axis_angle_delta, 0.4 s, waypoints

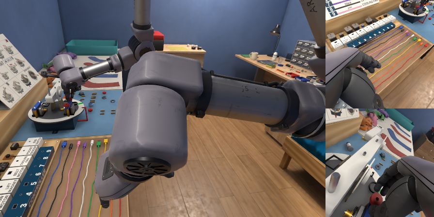R 307 -499 144, 8 -7 -99, -21 -98 5, 26, tips 15 25 124, 22 66 125, 5 66 125, -11 40 62, -27 38 56. L 180 211 269, -53 -26 -81, -77 55 32, 96, tips 15 12 123, 26 -105 124, 5 -106 125, -16 -106 122, -40 -102 103. Base. Camera 269 486 568, -38 -80 -46, -91 40 5

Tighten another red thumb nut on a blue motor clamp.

right position: 0.0 0.1 -0.3; rotation: -0.11 0.01 0.99 31.8; gripper: 0.7; thumb: 0.1 1.7 -0.3; index: -0.1 -0.9 -0.1; middle: 0.0 -1.0 -0.2; ring: 0.0 0.0 0.2; little: 0.0 0.0 0.2
left position: 0.0 0.0 0.0; rotation: 0.20 -0.95 0.23 0.1
base: 0.0 0.0 0.0
